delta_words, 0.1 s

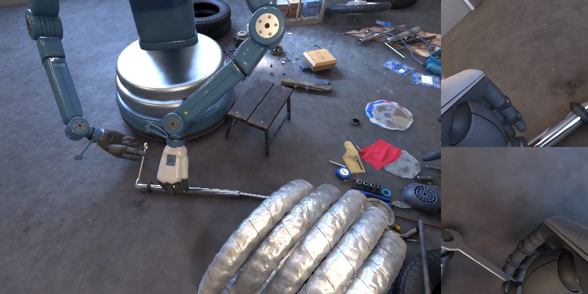R -369 924 740, 98 12 -16, -6 93 37, 6, tips 22 51 177, 34 79 179, 8 78 178, -14 61 79, -31 59 72. L -217 929 576, 0 100 2, 15 -2 99, 5, tips 20 -48 176, 30 -74 179, 5 -74 178, -17 -74 172, -39 -77 155. Camera 1002, -2 77 64, 100 3 0

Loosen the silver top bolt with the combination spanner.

R up 6 near 4 tipaway 3 close 6t505528489i496483493m500491496r500500500l501500500 L left 14 down 2 away 6 ccw 1 tipleft 2 open 11t501501500i500490501m501488499r500490500l500493499
